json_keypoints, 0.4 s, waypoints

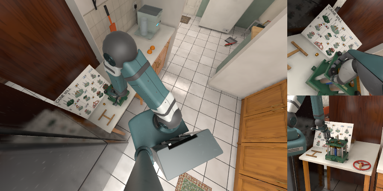R 415 256 183, 6 -4 -100, 77 64 2, 8, tips 6 30 124, 21 63 125, 7 45 69. Base. Camera -2 152 929, 41 -15 -90, -35 -94 0
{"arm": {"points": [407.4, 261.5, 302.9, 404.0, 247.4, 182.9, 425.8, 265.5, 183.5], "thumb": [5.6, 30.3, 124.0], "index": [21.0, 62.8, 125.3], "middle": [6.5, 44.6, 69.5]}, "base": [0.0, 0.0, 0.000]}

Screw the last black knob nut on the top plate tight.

{"arm": {"points": [408.2, 260.3, 303.6, 403.4, 245.1, 183.6, 428.1, 265.4, 184.3], "thumb": [16.2, 24.9, 124.0], "index": [15.4, 67.8, 125.1], "middle": [6.5, 44.6, 68.7]}, "base": [0.4, 0.0, 0.000]}
